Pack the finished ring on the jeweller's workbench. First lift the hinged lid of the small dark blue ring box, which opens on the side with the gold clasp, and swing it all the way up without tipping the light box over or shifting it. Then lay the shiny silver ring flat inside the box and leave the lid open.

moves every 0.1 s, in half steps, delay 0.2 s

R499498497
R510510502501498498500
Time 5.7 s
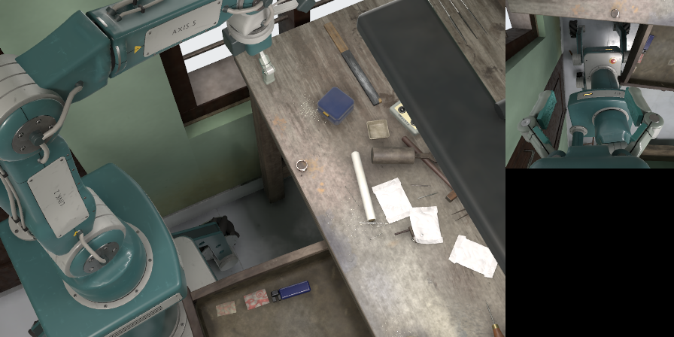C566 R481749409500600501552501414070

R526530511504494495500
R541554517508492490500
R549574518509490489500
R551588519510488487500
R549592518512488486500
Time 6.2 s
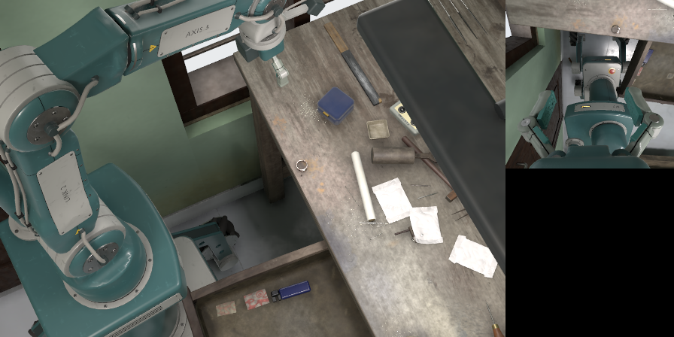C566 R491763413506600506557501418070

R545594516512488486500
R543596517512486486500
R543596517511486485500
R541596517511488485500
R538592518512488487500
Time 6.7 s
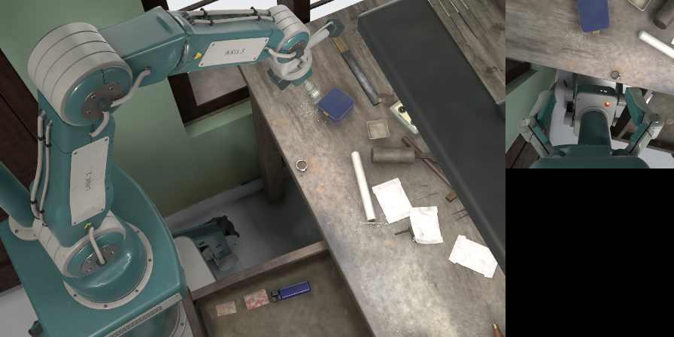C566 R502787418516597516566501425070

R534582518512488487500
R528564516509492489500
R521544511506494492500
R513522505504496495500
R504508502
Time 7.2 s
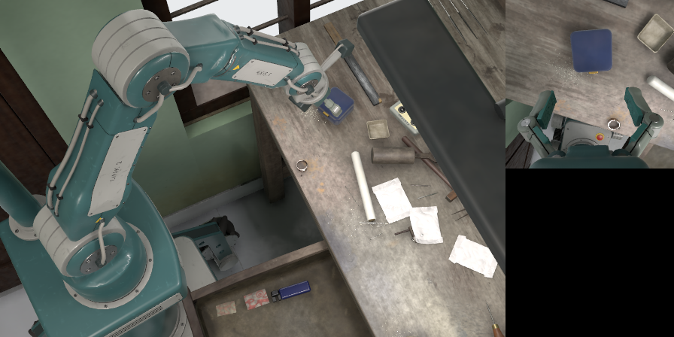C566 R510808423524594525572500431070

hold
hold
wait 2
R499494497
hold
R500494496
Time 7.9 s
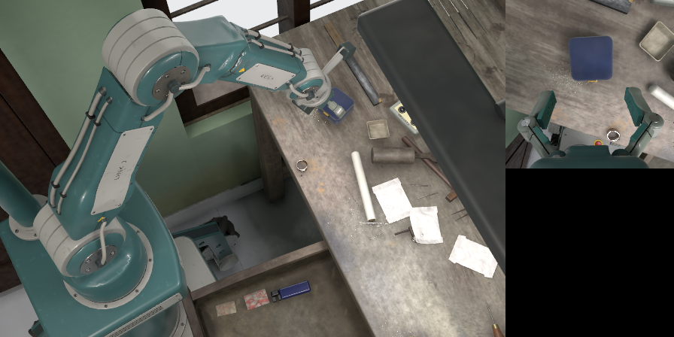C566 R511808424524593526573500431070

hold
R499496497
hold
R500502500
R510526508
R518546514
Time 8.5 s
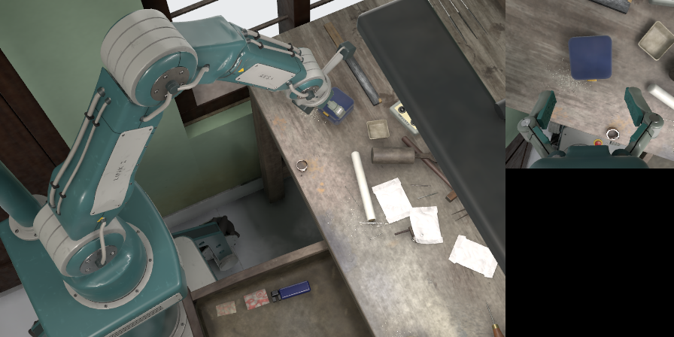C566 R511808423524593526573500431070

R516546513
R511530509501502498500
R505514504
R502504501
hold
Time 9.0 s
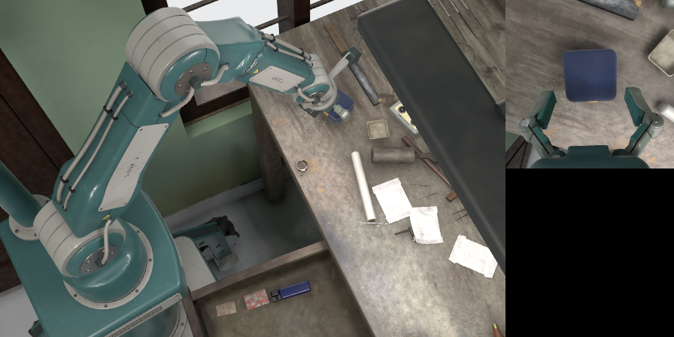C566 R514818427525593526572500431070

R499498497
R499498497500500500482
hold
hold
hold
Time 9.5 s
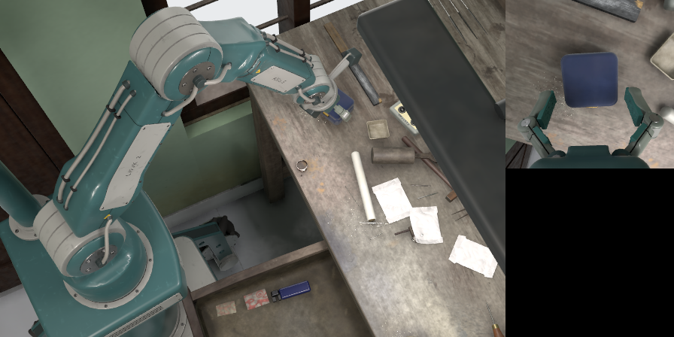C566 R514819427525593526572500431068

hold
hold
R499496497499500502495
R501494498492500510500
R501492498485500515500
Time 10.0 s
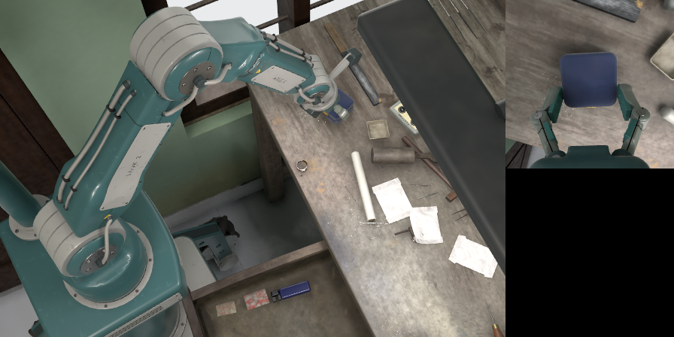C566 R514819427525593526572500431056

R503488499478500521500
R503486499472500525500
R504484502470500526500
R505484504472500527500
R505486504472500527500
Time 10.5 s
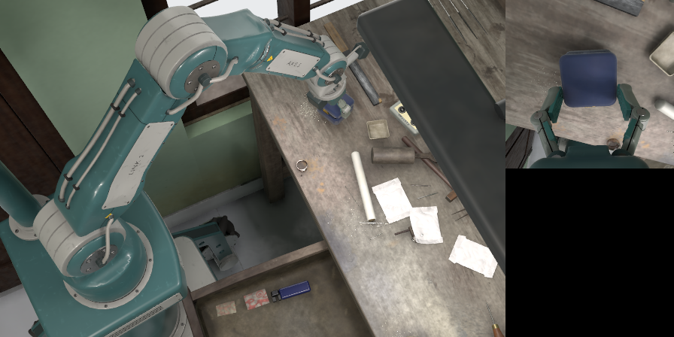C566 R515816427505600505572500431056

R505486504472500527500
R505486504472500527500
R507486505471500529500
R507488505471500529500
R506492502475500524510
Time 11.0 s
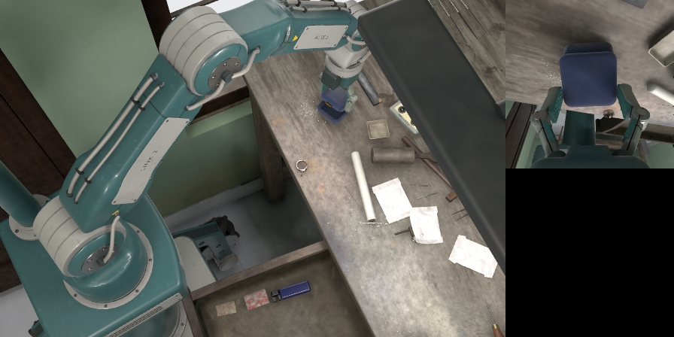C566 R516813429483597481572500431056

R502494501485500515509
hold
hold
R499498497503500497500
R499498497512500487500
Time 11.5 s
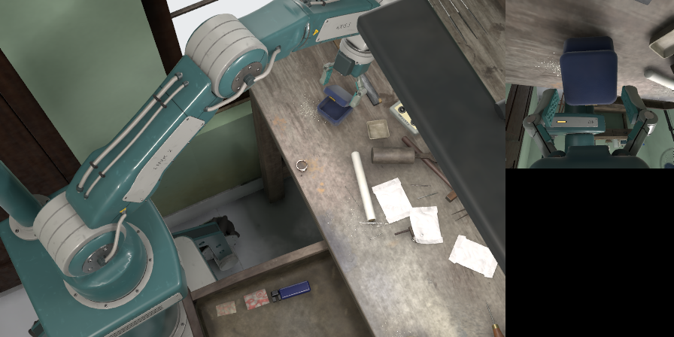C566 R517812430469589467572500431065

R499498497522500479500
R500496496528500475500
R500496496528500473500
R499498497528500473500
R497498497528500475500
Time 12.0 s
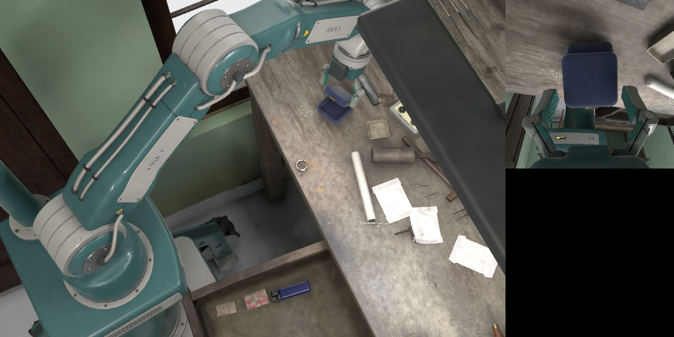C566 R517812430483597482572500431065

R497498497528500475500
R499498497528500475500
R499498497528500475500
R497498497528500475500
R496498498528500473500
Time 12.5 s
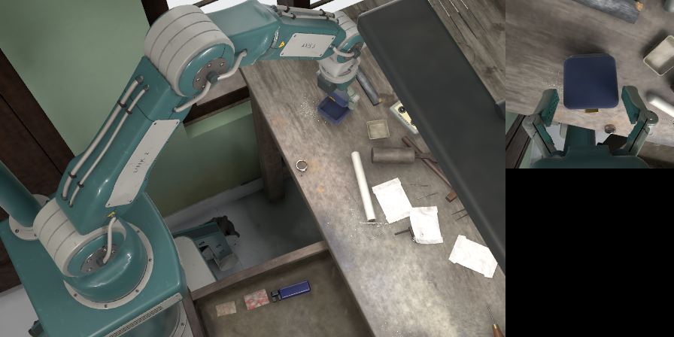C566 R517813430509599510572500431065

R498498499525500476500
R499498497515500485500
hold
R501496498
R501496498500500500488
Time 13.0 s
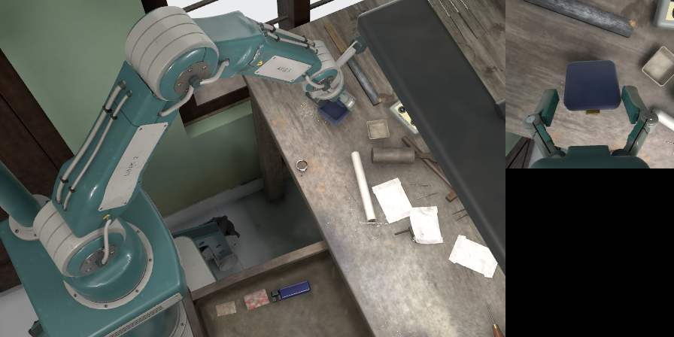C566 R517813429525593526572500431065

hold
hold
R499496497500500500495
R501496498499500502500
R502496501492500510500
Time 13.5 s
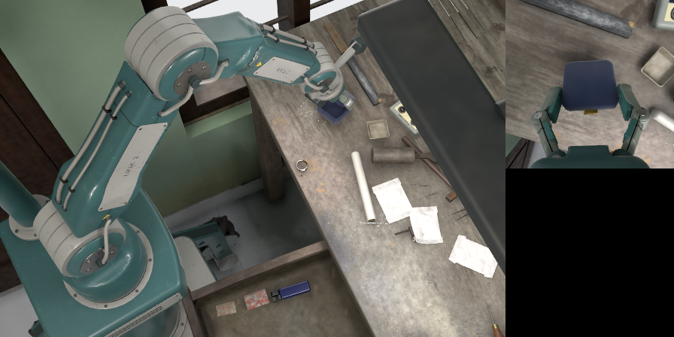C566 R517813429525593526572500431056

R504494502482500517500
R505492504476500522500
R507492505473500524500
R508492506472500525500
R508492506472500527500
